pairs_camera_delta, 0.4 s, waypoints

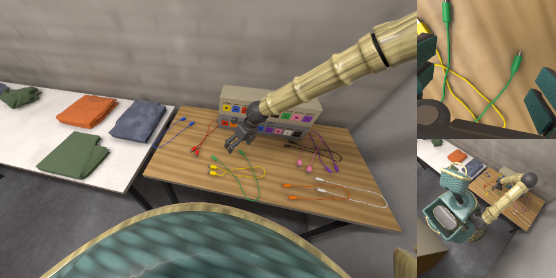R 144 33 758, -20 59 78, 84 -32 45, 112. Base. Camera 703, 0 -65 -76

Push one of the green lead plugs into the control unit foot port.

position x=+63 y=+13 z=+13 rotation rx=-0.1 ry=+6.4 rz=-6.0 | base forward=+0 left=+0 turn_left=+0.0
